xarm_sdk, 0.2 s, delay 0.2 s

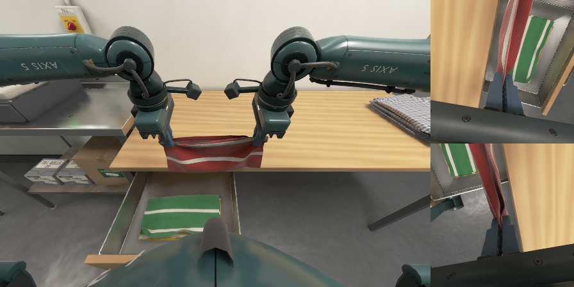R 407 -109 1020, 16 4 -99, 99 0 16, 4. L 402 122 1020, 14 -3 -99, -99 -1 -14, 3. Base. Head 0 43. Camera 112 1 1284, 73 0 -68, 0 -100 0
right.set_servo_cartesian([407.2, -109.1, 1020.3, 170.8, -2.3, 90.4])
right.set_gripper_position(28)
left.set_servo_cartesian([402.1, 121.9, 1020.2, -172.0, -1.9, -89.9])
left.set_gripper_position(24)
base.move(0.0, 0.0, 0.0)
head.move(0.1, 43.1)

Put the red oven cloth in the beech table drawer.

right.set_servo_cartesian([407.2, -109.7, 1020.3, 170.8, -2.3, 90.4])
right.set_gripper_position(42)
left.set_servo_cartesian([402.0, 121.4, 1020.4, -172.0, -1.9, -89.8])
left.set_gripper_position(25)
base.move(0.0, 55.6, 0.2)
